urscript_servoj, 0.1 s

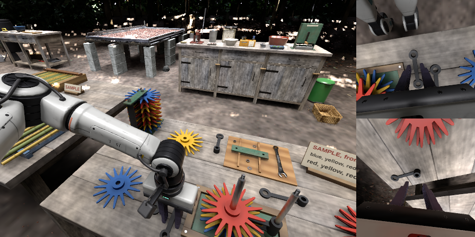R joints 104 57 -127 73 -97 90 -46, 449 -571 76, -25 -44 -86, 87 -49 0, 46. L joints 97 35 -116 117 -95 68 -99, 370 134 13, -1 0 -100, 1 100 0, 30. Torso joints 321. Base. Camera 153 31 530, 78 29 -55, 35 -94 0
servoj([1.8223, 0.9887, -2.2092, 1.2691, -1.6944, 1.5693, -0.8031]) # right
rq_move(163) # right
servoj([1.6847, 0.6192, -2.0227, 2.0486, -1.6611, 1.1851, -1.7228]) # left
rq_move(195) # left
set_torso([0.321])
set_base([0.000, 0.000, 0.0000])

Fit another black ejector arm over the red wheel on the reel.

servoj([1.8216, 0.9880, -2.2091, 1.2682, -1.6940, 1.5695, -0.8031]) # right
servoj([1.6840, 0.6202, -2.0231, 2.0491, -1.6638, 1.1832, -1.7224]) # left
rq_move(237) # left
set_base([0.000, 0.000, 0.0001])
